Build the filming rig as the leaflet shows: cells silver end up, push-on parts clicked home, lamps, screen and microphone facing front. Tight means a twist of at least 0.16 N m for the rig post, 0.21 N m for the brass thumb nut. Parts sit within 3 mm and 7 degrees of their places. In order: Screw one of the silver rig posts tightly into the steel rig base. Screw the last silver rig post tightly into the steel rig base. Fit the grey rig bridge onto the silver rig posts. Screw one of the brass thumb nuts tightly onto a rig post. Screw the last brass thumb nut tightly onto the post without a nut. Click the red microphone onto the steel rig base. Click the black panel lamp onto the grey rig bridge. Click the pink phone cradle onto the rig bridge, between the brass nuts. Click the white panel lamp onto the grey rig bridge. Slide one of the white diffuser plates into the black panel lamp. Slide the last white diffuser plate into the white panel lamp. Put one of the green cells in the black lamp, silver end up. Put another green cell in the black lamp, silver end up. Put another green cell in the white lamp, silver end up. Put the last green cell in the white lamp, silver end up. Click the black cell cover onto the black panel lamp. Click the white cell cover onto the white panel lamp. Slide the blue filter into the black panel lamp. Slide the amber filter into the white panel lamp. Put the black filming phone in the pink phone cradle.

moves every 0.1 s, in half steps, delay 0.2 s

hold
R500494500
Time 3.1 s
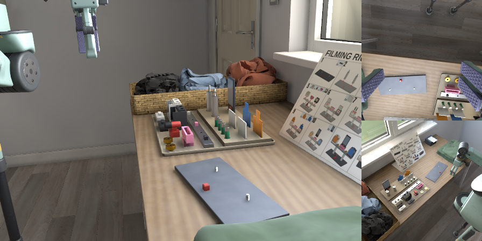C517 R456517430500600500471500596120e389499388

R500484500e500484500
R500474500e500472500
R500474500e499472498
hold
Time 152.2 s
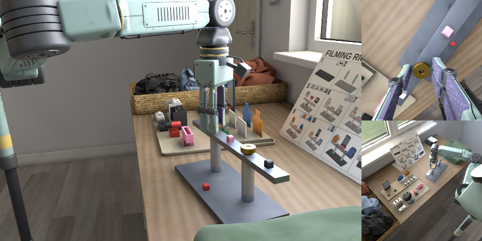C517 R522560439499600499466499406037e448504389

R500500500500390500500
R500500500500390500500
R500500500501388502500
R500500500501388502500
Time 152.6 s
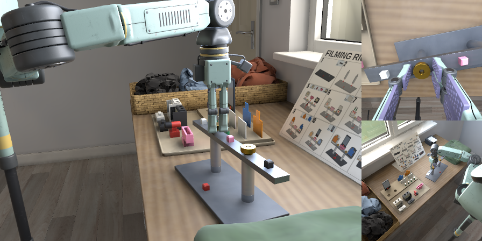C517 R522560439500600499536499407037e448507388

R500500500500390500500
R500500500500390500500
R500500500500392500500
R500500500500392500500
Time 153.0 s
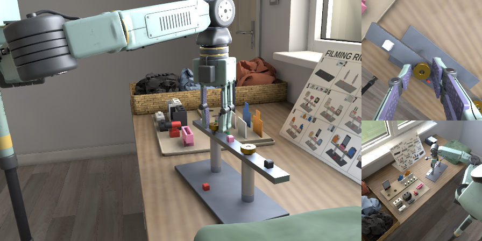C517 R522560439500600499594500465037e449511388

R500500500500388500500
R500500500501390502500e500500500
R500500500501390502500e498486501
R500500500500390500500
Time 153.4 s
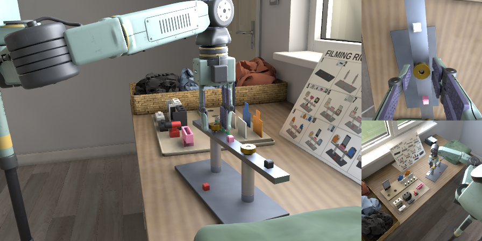C517 R522560439500600500590500544037e449513388

R500500500500390500500
R500500500500388500500
R502500499500392500500
R500500500500396500500
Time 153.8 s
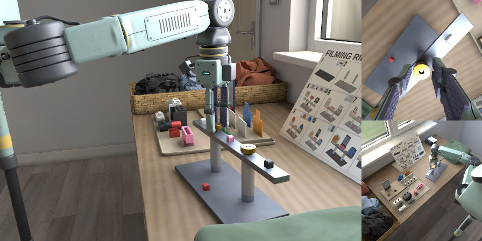C517 R522560439500600500529500596037e449513388

R500500500500434500500
R500500500500476500500
R500500500500496500500
hold
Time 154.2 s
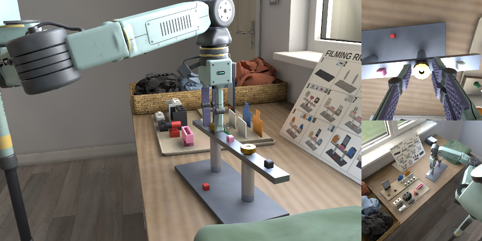C517 R522560439500600500471500596037e449515388

hold
R500500500500518500480
R500500500500538500500
R500500500500570500500
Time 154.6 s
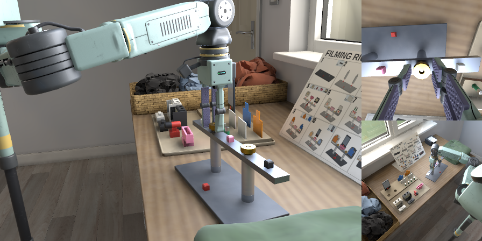C517 R522560439500600500479500598033e449515388

R500500500500596500500
R498500501500608500500
R498500501500610500500
R499500503500614500500
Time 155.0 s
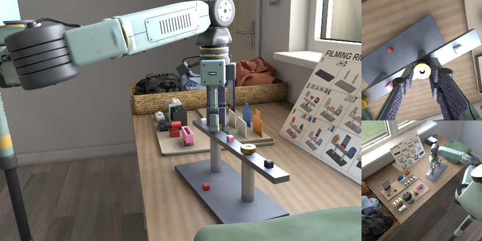C517 R522560438500600500537500593027e449512387

R501500502500612500500
R501500502500610500500
R501500502499610498500
R501500502499610498500
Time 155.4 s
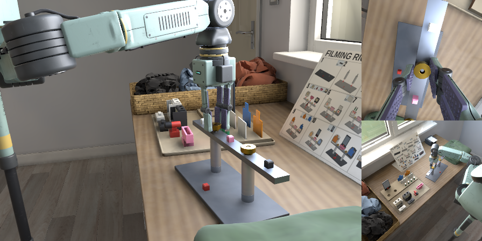C517 R522560438500600500594500535027e448509388

R501500502500614500500
R501500502500612500500
R501500502499612498500e501484504
R503500501499612498500
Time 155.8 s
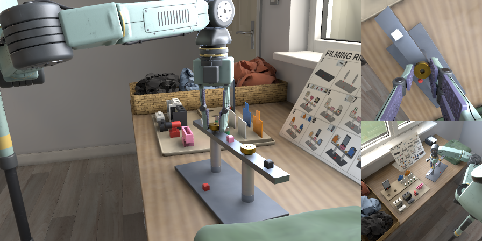C517 R522560439500600499589500455027e447504388

R503500501500612500500
R502500499500612500500
R502500499497610499500
R502500499497614499500
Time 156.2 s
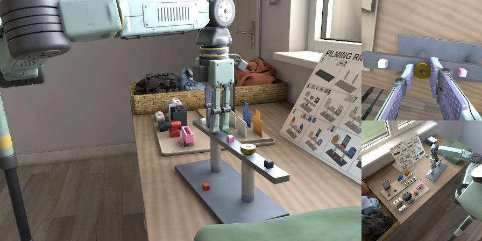C517 R522560439499600500528500404027e447500389

R502500499499612498500
R502500499499612498500
R500500500498610501500e499492503
R499500498498610501500e502506499
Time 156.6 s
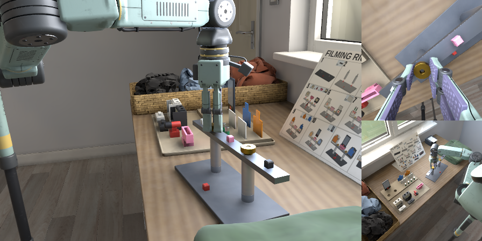C517 R522560439499600500447500415027e446494391

R499500498497612499500
R499500498498612501500e502506499
R499500498498610501500
R499500498498610501500e498488504
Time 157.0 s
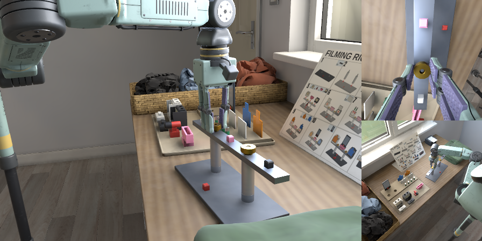C517 R522560439499600500400499493027e446495391

R497500499498602501500
R497500499500566500500
hold
hold
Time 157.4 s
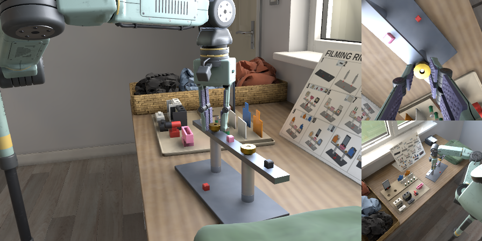C517 R522560439500600500413500549027e445492391

hold
R500500500500500500500
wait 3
R498500501500476500510
R498500501500450500509
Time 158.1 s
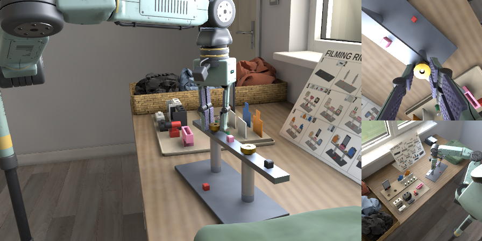C517 R522560439500600500413500549027e445492392

R498498501500424500500
R500498500500402500500
R500500500501392502500
R500502500498390501500
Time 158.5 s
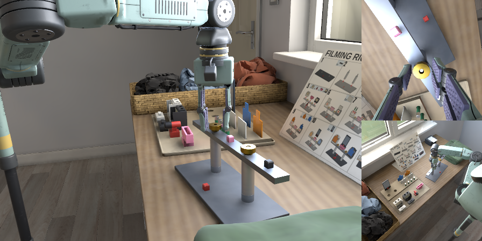C517 R522560439500600500400500500036e446495390

R500500500500390500500
R500500500500392500500
R500500500501390502500
R500500500500388500500e507530495
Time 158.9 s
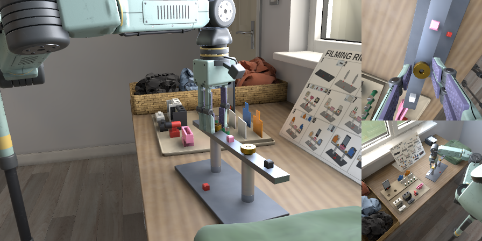C517 R522560439499600500432499427036e447500389

R500500500500388500500
R500500500500390500500
R500500500501390502500
R500500500501390502500
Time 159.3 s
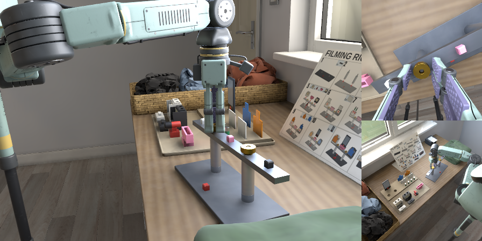C517 R522560439499600499508499400036e448506388

R500502500500392500500
R500500500500392500500
R500500500500390500500
R500500500500390500500
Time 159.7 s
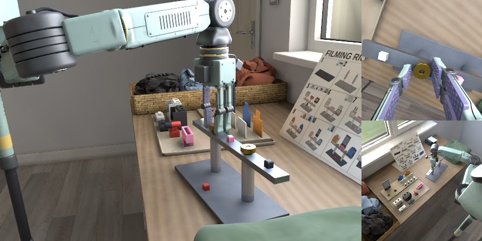C517 R522560439500600499578500437036e448509388

R500500500501390502500
R500500500501390502500
R500500500500388500500
R500500500500390500500e500500500
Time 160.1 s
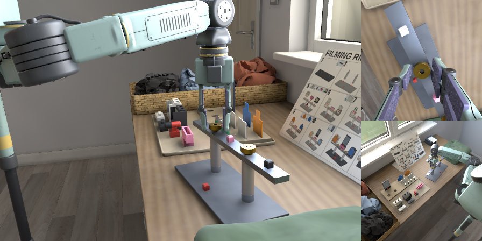C517 R522560439500600500599500514036e449513388

R500500500500388500500e498486501
R500500500500390500500
R500500500500388500500
R500500500501392502500
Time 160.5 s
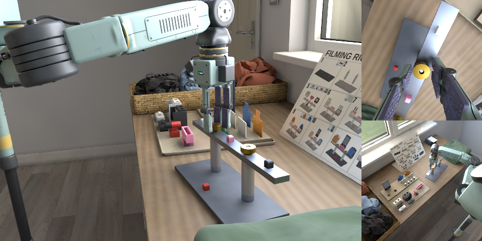C517 R522560439500600500556500583036e449512388

R500500500501388502500
R500500500500398500500
R500500500500434500500
R500500500500476500500
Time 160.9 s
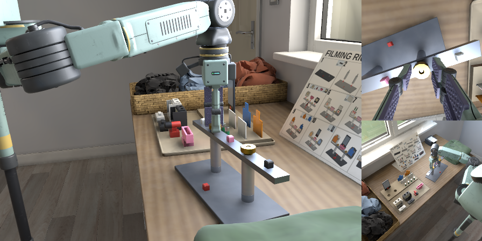C517 R522560439500600500481500598036e449515388

hold
hold
R500500500500516500481
R500500500500538500500
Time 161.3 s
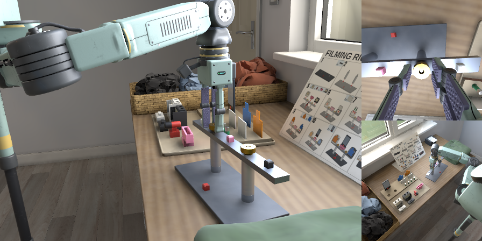C517 R522560439500600500471500596036e449515388

R500500500500570500500
R500500500500596500500
R500500500500610500500
R501500502499612498500
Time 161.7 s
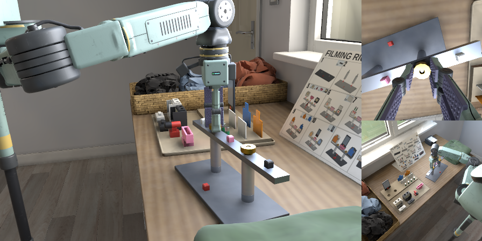C517 R522560439500600500517500598028e449513387

R501500502499614498500
R501500502500610500500
R502500499500610500500
R502500499500610500500
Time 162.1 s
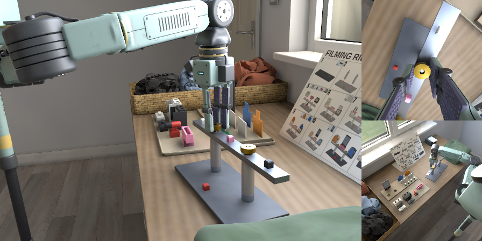C517 R522560439500600499585500553027e448510388

R502500499499612498500
R500500500499610498500
R500500500499614498500
R502500499500612500500
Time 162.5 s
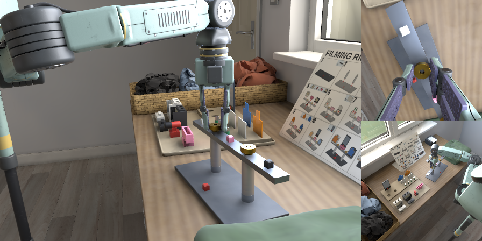C517 R522560439500600499597500474027e447506388

R502500499498610501500
R500500500497610499500e498482504
R500500500499610498500
R499500498500614500500
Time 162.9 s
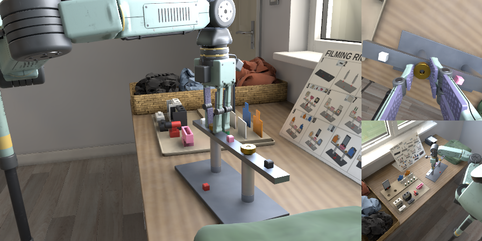C517 R522560439499600499537499407027e447501389

R499500498500612500500
R499500498498612501500
R500500500498612501500
R498500501498614501500e499490503
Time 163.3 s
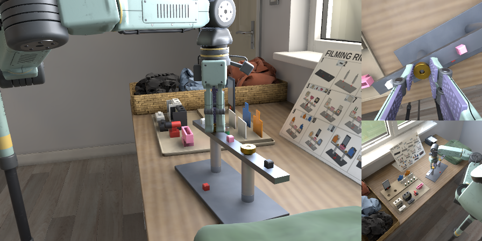C517 R522560439499600500467500406027e446496390

R498500501497610499500e499502498
R498500501498608501500
R498500501498610501500e502506499
R498500501498614501500e501508497
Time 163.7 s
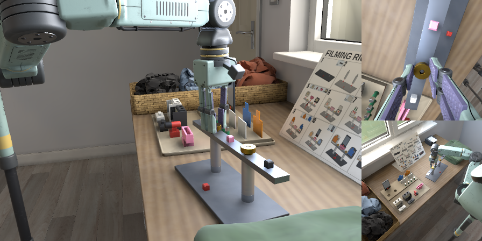C517 R522560439499600500408499461027e446494391

R498500501500610500500
R498500501500604500500
R499500503500566500500
R499500503500526500500
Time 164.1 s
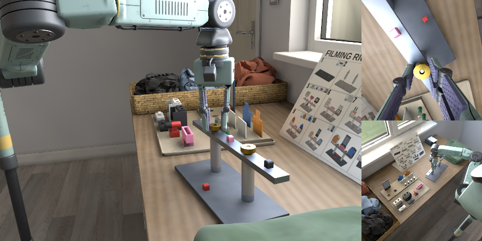C517 R522560438500600500411500546027e445493391

hold
hold
R499500503500476500510
R499500503500450500509
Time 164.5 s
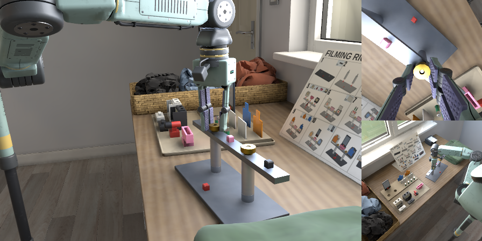C517 R522560438500600500413500549027e445492392

R498500501501422502500
R500500500501400502500
R502500499500392500500
R502500499500390500500e507532493
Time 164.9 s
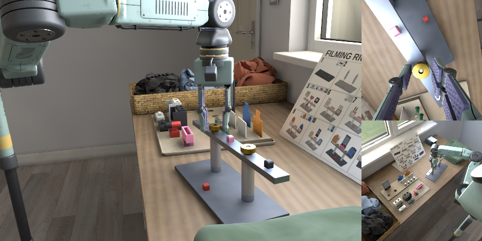C517 R522560439499600500401499489036e446495391

R500500500500392500500
R500502500500388500500
R500500500500390500500
R500500500501390502500
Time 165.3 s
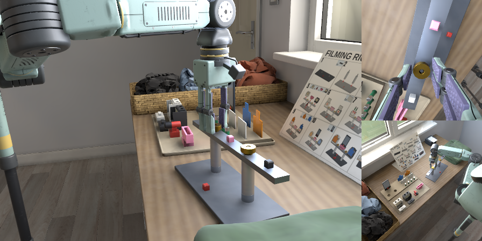C517 R522560439499600499440499420036e447501389

R500500500501388502500
R500500500500390500500
R500500500500392500500
R500500500500390500500
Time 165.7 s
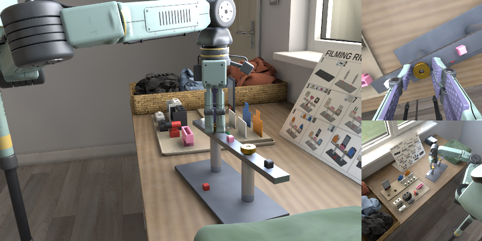C517 R522560439499600499508499400036e448506388

R500502500501392502500
R500500500501388502500
R500500500500390500500
R500500500500390500500
